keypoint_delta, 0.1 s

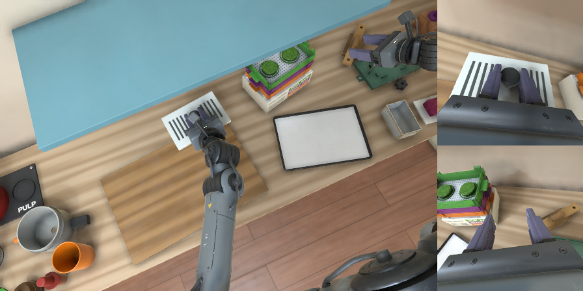R 361 757 574, -56 58 60, 73 0 69, 57. L -136 783 378, -43 49 76, 87 0 49, 33. Base. Camera 959, -8 94 34, 100 8 0

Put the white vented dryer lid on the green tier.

R500500501500500498499500499 L542480533488500493507500502 B500500500
